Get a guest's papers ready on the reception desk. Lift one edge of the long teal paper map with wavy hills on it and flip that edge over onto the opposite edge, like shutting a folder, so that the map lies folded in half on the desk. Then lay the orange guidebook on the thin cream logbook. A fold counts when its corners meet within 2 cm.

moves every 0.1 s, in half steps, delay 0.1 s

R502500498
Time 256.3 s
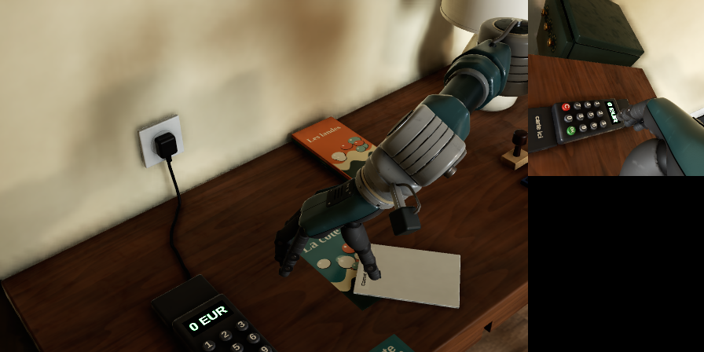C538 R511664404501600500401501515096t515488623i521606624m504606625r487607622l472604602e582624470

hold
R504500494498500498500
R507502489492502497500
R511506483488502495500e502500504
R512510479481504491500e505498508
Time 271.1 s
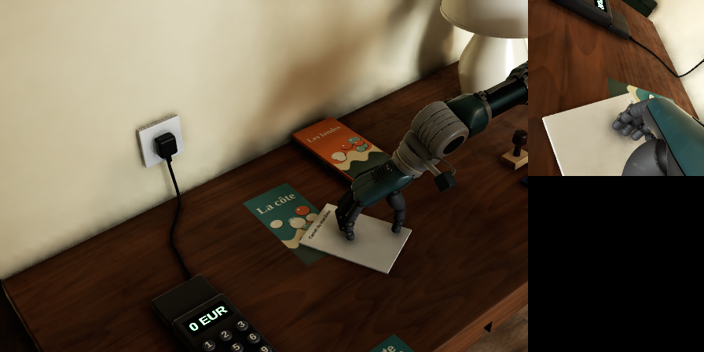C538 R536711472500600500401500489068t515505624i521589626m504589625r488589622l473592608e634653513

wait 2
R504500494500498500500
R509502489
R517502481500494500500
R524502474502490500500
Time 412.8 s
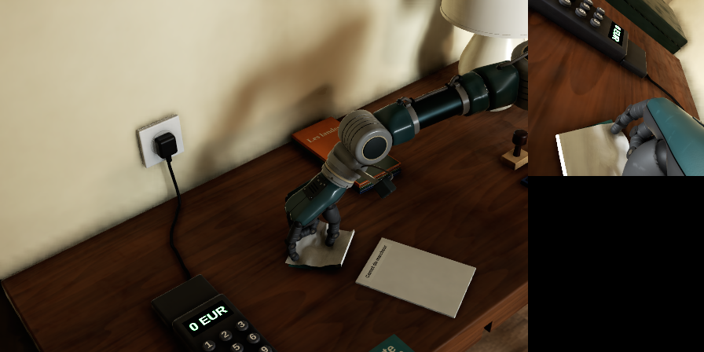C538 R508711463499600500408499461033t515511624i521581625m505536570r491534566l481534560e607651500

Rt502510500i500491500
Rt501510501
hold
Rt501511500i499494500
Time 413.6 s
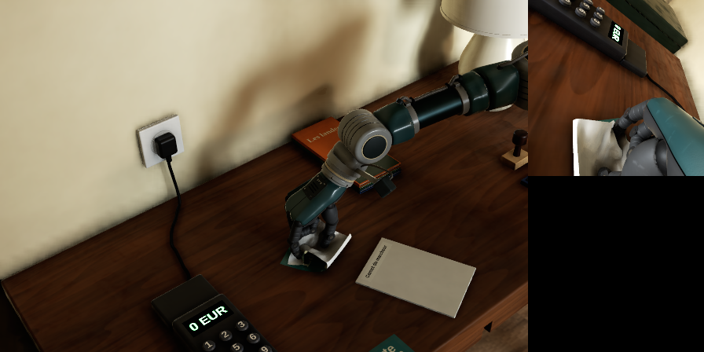C538 R508711464499600500408500461015t516525624i521574626m505536570r491534566l481534560e607651500

Rt501506499
Rt499489502
Rt498485503
Rt499486502i500501501
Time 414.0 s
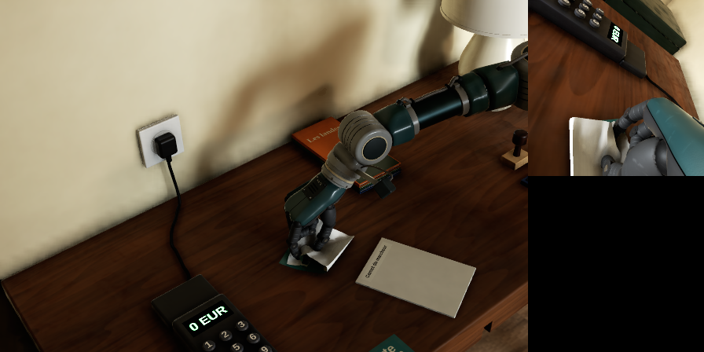C538 R507712463498600499408498461006t517533623i521572625m505536570r491534566l481534560e607651500

Rt498486502
Rt497478502i499504502
Rt496473501i500506501
Rt496472500i500508501
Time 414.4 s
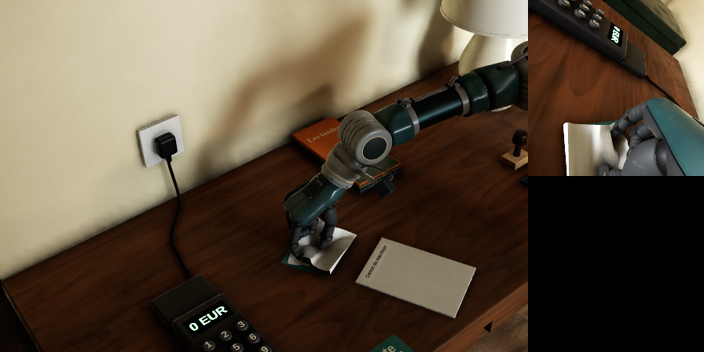C538 R507711463498600499408498461015t516524624i520571626m505536570r491534566l481534560e607651500

R504510500t497476499i501506500
Rt498488499i500500499
Rt501505501i501498499
R506510500t503513500i501497498
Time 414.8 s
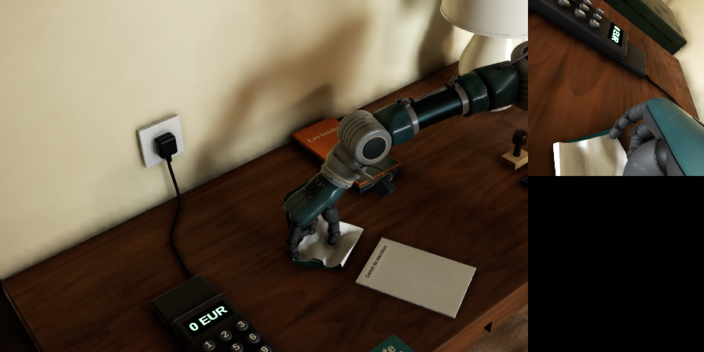C538 R507711463499600500408499461036t513504624i521573626m505536570r491534566l481534560e607651500

Rt503517500i500499499
R504510498500500500500t505528497
Rt505533495i499501501
R500510496t505532494
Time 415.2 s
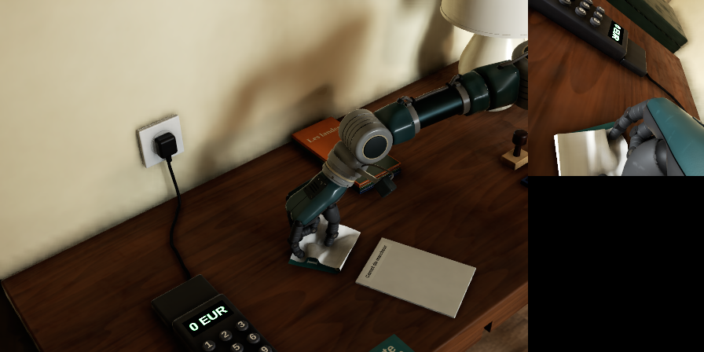C538 R508711464500600500408500462018t515521624i521572624m505536570r491534566l481534560e607651500

Rt504523494i500500501
Rt499494502i501503502
Rt498483504
Rt497480504i501504502
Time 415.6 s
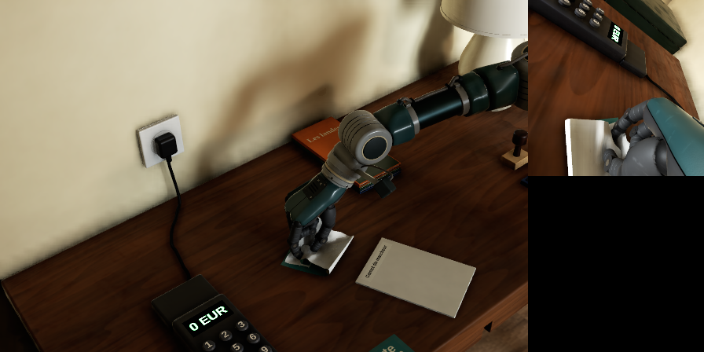C538 R508711463499600499408498461000t518539621i521571625m505536570r491534566l481534560e607651500

Rt498486502i501506501
Ri501509501
Ri501510500
Ri501509499
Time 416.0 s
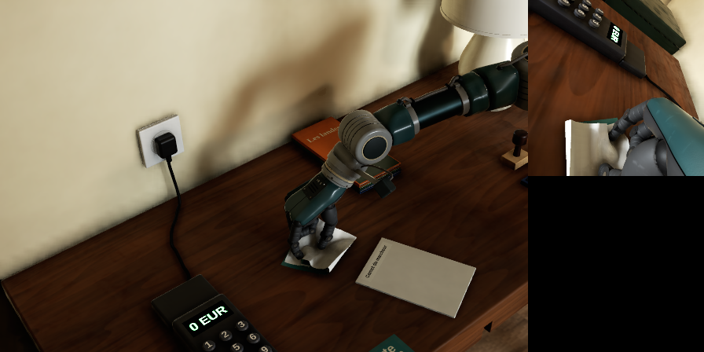C538 R507711463498600499408498462013t517526623i521572626m505536570r491534566l481534560e607651500

R504510498
Ri500503500
Rt499491501i499496500
Ri499498500
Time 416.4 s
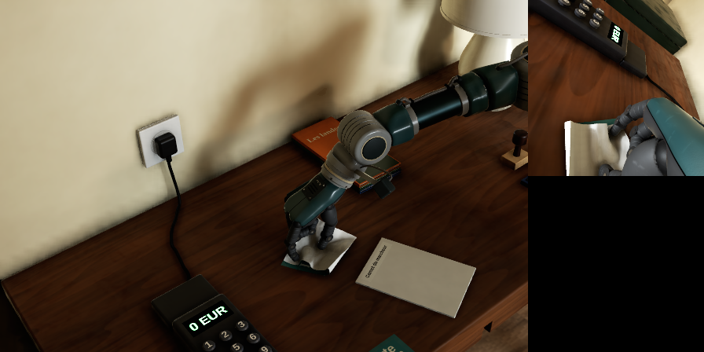C538 R507711463499600500408499461016t516526623i522578625m505536570r491534566l481534560e607651500

Rt499487501
Rt499484500
Rt499483500
hold
